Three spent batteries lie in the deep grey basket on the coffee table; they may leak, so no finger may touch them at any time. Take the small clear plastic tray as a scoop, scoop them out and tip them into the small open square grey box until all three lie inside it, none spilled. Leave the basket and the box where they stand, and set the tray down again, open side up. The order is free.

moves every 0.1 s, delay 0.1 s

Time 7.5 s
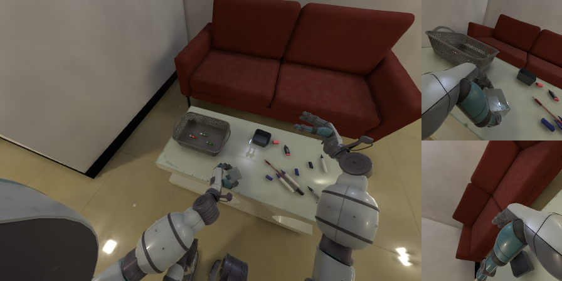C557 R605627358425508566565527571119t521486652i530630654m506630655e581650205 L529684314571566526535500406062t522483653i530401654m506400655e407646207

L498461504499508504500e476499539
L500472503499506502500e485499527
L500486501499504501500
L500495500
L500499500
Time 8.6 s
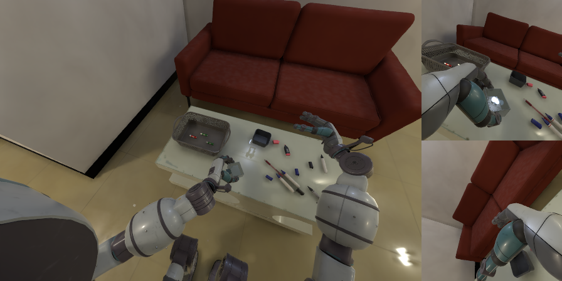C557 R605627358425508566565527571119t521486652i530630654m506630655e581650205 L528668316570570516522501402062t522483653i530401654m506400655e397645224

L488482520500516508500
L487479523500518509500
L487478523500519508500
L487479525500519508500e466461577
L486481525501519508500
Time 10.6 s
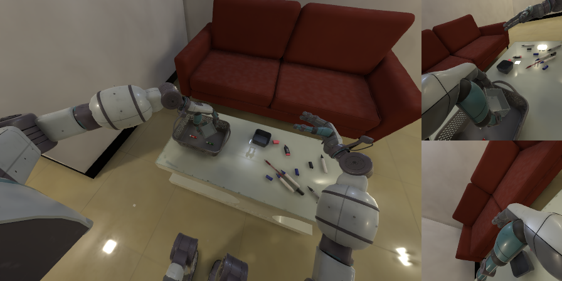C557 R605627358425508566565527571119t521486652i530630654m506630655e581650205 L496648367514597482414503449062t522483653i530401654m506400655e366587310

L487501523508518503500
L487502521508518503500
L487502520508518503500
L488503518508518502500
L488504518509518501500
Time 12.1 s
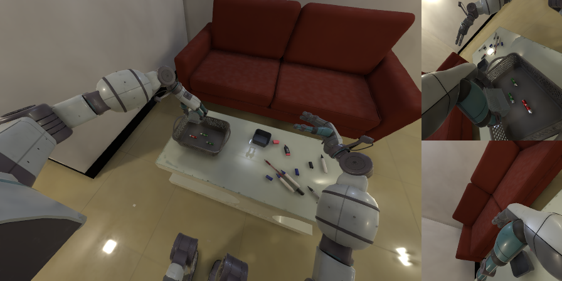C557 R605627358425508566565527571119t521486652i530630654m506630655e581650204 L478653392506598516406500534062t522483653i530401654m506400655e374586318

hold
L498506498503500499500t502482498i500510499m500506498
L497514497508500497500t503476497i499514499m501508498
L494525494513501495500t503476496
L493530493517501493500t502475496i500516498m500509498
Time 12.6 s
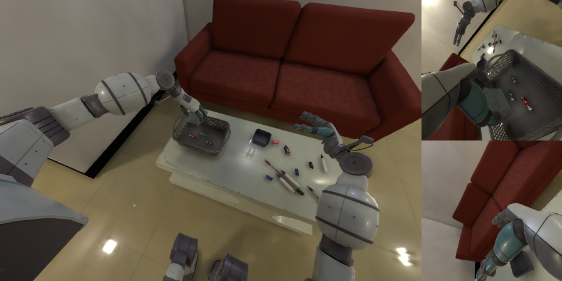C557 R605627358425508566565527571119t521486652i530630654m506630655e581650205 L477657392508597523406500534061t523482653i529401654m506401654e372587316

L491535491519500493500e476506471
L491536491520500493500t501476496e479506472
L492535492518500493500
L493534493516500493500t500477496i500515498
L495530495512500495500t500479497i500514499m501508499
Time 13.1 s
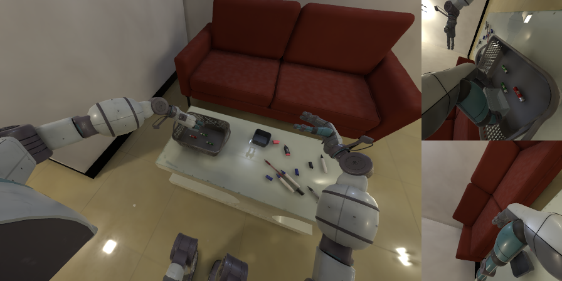C557 R605627358425508566565527571119t521486652i530630654m506630655e581650205 L474674390519584551406500535060t523482653i530401654m506401654e363591303

L497526496508500497500t500485498i500510499m500506499
L499520498505500498500t500495500i500503500m500502500
L499517498503500499500t501500500i499500500m499500500
L500509500t501500500i500499500
Lm500499500
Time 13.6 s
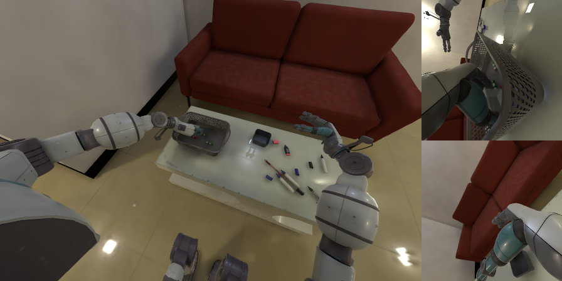C557 R605627358425508566565527571119t521486652i530630654m506630655e581650205 L473685388523577560406500535064t523484653i529400655m505400654e362598296

Lt500499500i500499500
Lt500502500i500497500m500497500
Lt500505500i500495500m500495500
Lt499506500m500494500
Lt499503500i500499500m500498500
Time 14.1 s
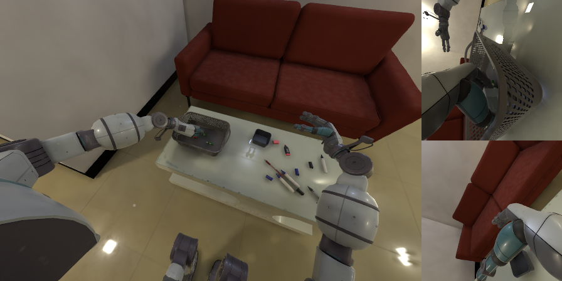C557 R605627358425508566565527571119t521486652i530630654m506630655e581650205 L473685388522577560406500535072t523487653i529395655m505395654e362598296

Lm500501500
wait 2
L501499500497500501500
L501498501494500502500
L501497504489500504500
L501498504484500506500e513494522
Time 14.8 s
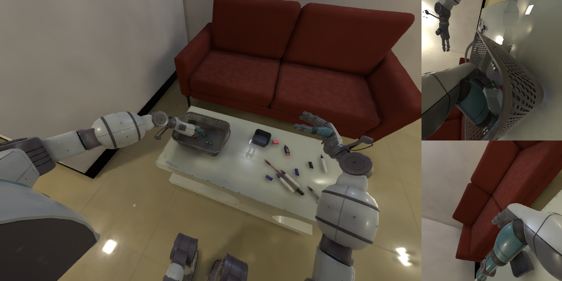C557 R605627358425508566565527571119t521486652i530630654m506630655e581650205 L473684388521579557406500535074t522489653i529395655m506395655e363598297

L502496505482500507500
L502497505482501507500
L503497505482501507500
L502497505482500507500
L502498505482500507500
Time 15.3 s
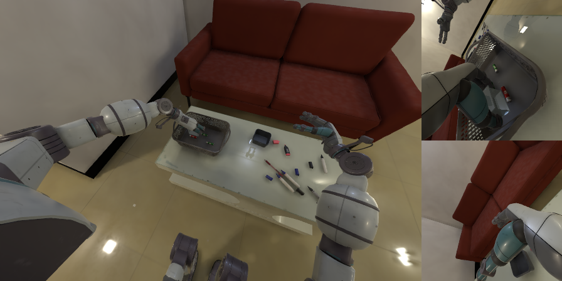C557 R605627358425508566565527571119t521486652i530630654m506630655e581650205 L473684390512594532407500536074t522489653i529395655m506395655e371596308

L502498505483500507500
L503498504486500506500
L502499503490500504500t500499500i500501500m500502500
L500500501494500502500t500495500i500505500m500505500
Lt500492500i500508500
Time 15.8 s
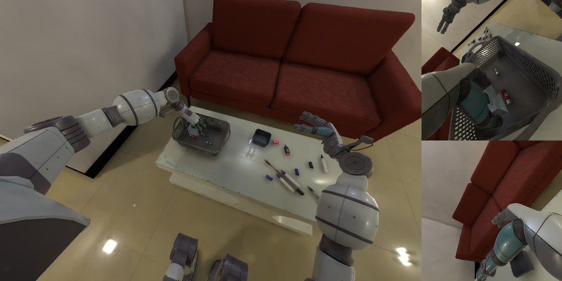C557 R605627358425508566565527571119t521486652i530630654m506630655e581650204 L474683390503600507407500536074t522489653i529395655m506395655e382597317

L500500500t499496500i500505500m500505500
Lt499501500i501500500m500505500
Lt500497500i500502500m500501500
Lt501487499i500508499m500503499
Lt502477497i500514498m500505498
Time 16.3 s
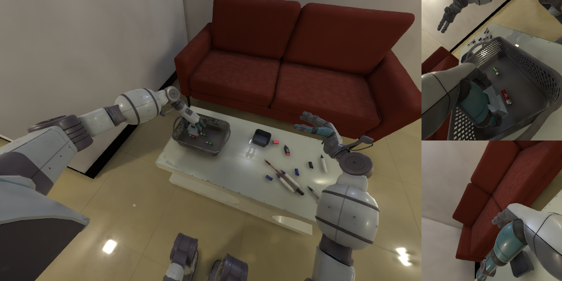C557 R605627358425508566565527571119t521486652i530630654m506630655e581650205 L474683390502600505407500536066t521487653i530400655m506401655e383597318

Lt502476496i500515498m500507498
Lt501475496i500517498m500509499
hold
hold
L498500495499500501500
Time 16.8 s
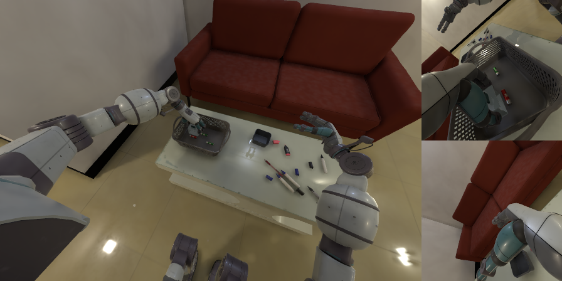C557 R605627358425508566565527571119t521486652i530630654m506630655e581650205 L474683390502600505407500536060t522483653i530402655m505402654e383597318

L496499489498500501500
L493499481498500501500e486493494
L492499475498500501500
L492500470
L493501469
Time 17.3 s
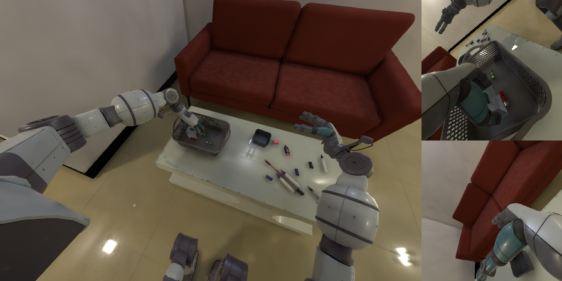C557 R605627358425508566565527571119t521486652i530630654m506630655e581650205 L471683384500600503407499536060t521483653i530402655m505402655e379595316

L493501470501500499500
L493501472503500498500
L492501477504500498500
L493501482503500498500
L495501486
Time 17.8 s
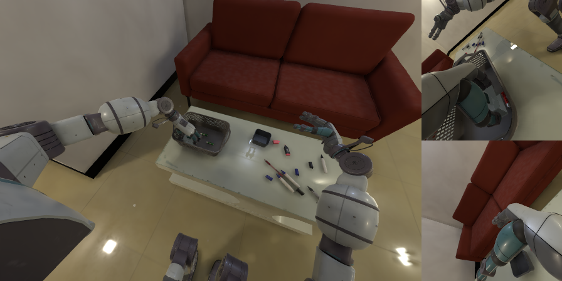C557 R605627358425508566565527571119t521486652i530630654m506630655e581650205 L468683370502600506407499536060t521483653i530402655m505402655e368592308

L496501490
L499500496497500501500e501497503
L500499502493500503500
L502498507488500505500
L503498508484500506500
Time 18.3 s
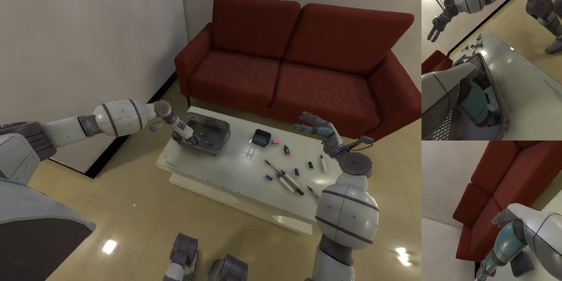C557 R605627358425508566565527571119t521486652i530630654m506630655e581650205 L466683366501600504406500535060t521483653i530402655m505402655e366591307

L504497509482500507500
L505496509482500507500
L509493511486501506500
L515489512490500504500
L528486514497500502500
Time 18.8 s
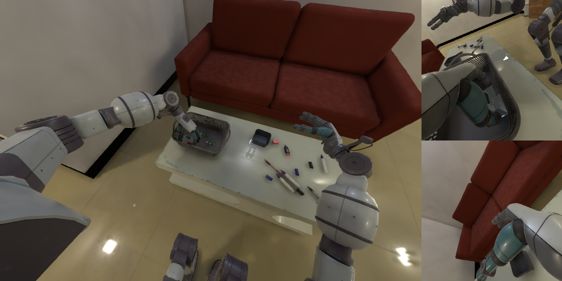C557 R605627358425508566565527571119t521486652i530630654m506630655e581650204 L468681369491597476407501536060t521483653i530402655m505402655e380595317

L539486514502500500500e524501517
L548491513506500498500e525503515
L551497511507500498500e527506513
L552500509507500497500e530509511
L549500509506500497500e529508510
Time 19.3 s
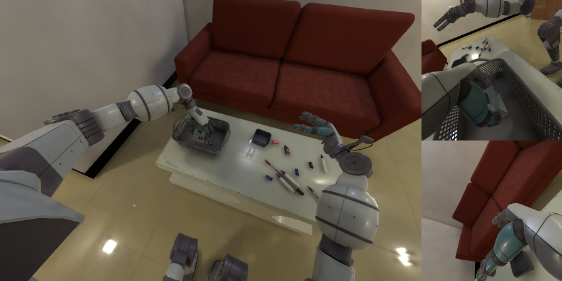C557 R605627358425508566565527571119t521486652i530630654m506630655e581650205 L487676375491597478407500536060t521483653i530402655m505402655e393597325

L538500508505500498500
L526501505504500499500t503476497m501509498
L513500502
hold
hold
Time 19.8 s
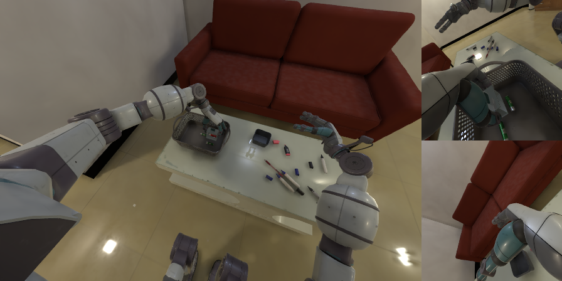C557 R605627358425508566565527571119t521486652i530630654m506630655e581650204 L504677379494599485407500536060t522483653i530402655m506402654e404600328

hold
L500505499503500498500
L499509498505500497500
L497514494508500497500
L495514489509500497500
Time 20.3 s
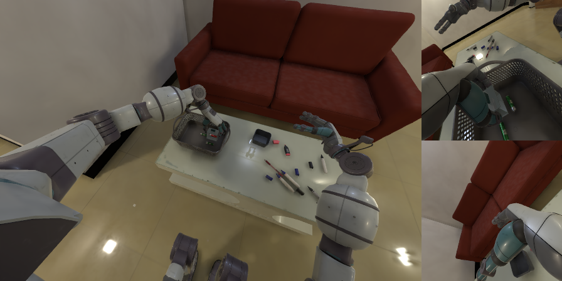C557 R605627358425508566565527571119t521486652i530630654m506630655e581650205 L504678379496599488407500536060t522483653i530402655m506402654e402601327

L492511481
L490505475
L488501472e475496488
L487500471501500499500
L487501472504500498500
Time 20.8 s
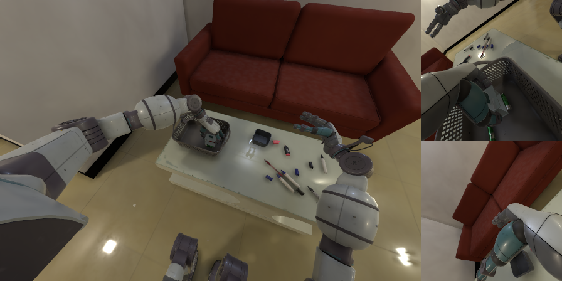C557 R605627358425508566565527571119t521486652i530630654m506630655e581650204 L501683369498600497407500536060t522483653i530402655m506402654e392602320

L488502473506500497500
L491502476507500497500
L493501481506500497500
L495501485
L495501490
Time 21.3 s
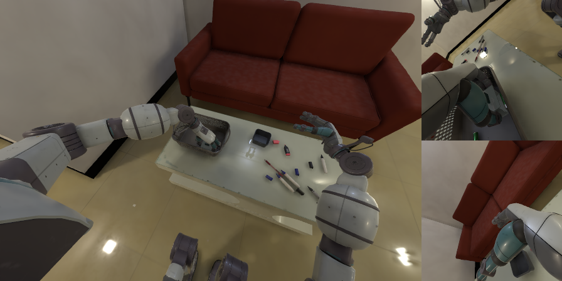C557 R605627358425508566565527571119t521486652i530630654m506630655e581650205 L496683357502600506407500536060t523483653i530402655m506402654e379600312

L499500495496500501500
L501499502493500503500
L502498507488500505500
L503497508484500506500
L503497509482500507500e529502520
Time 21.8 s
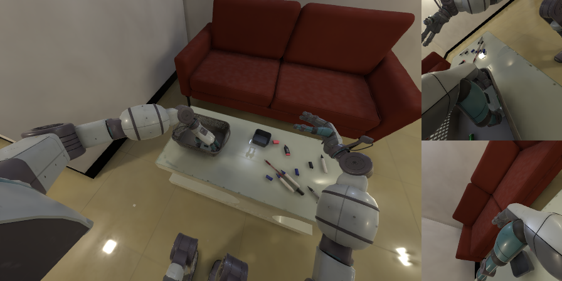C557 R605627358425508566565527571119t521486652i530630654m506630655e581650205 L495683356499600499407500536060t523483653i530402655m506402654e380600313

L504496510482500507500e530501521
L503491514486500506500
R500500500 L502488519490500504500t501476496
L500485531497500501500
L498487541503500499500
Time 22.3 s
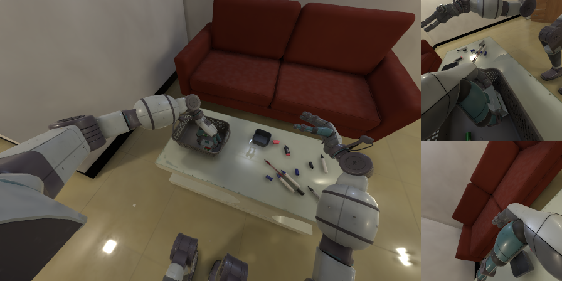C557 R605627358425508566565527571119t521486652i530630654m506630655e581650204 L496679360490596473407500536060t522483653i530402655m506402654e393600322

L497492549506500498500
L497498551507500498500e520493514
L498501552507500498500e522493515
L497501549507500499500
L498501538505500499500
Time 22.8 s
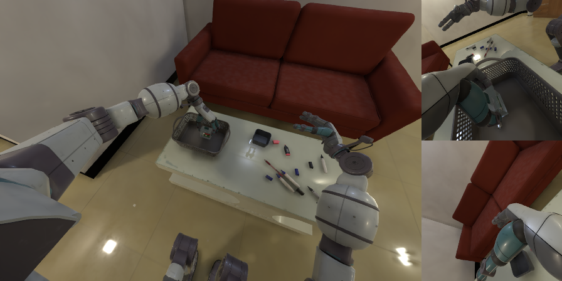C557 R605627358425508566565527571119t521486652i530630654m506630655e581650205 L494676384493598480407501536060t522483653i530402655m506402654e403598329

L498500527504500499500
L498500513
hold
hold
hold
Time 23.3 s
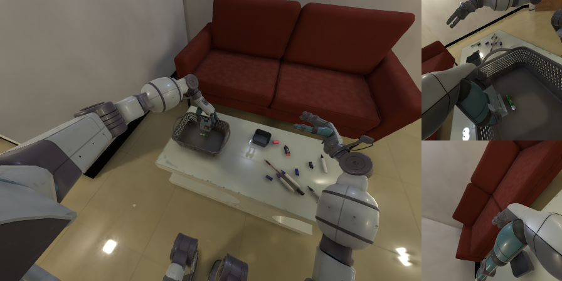C557 R605627358425508566565527571119t521486652i530630654m506630655e581650205 L494676396495599484407501536060t522483653i530402655m506402654e409597332

L500505499504500499500
L499510497506500498500
L497514492508500497500
L495514487508500497500
L492510480506499498500
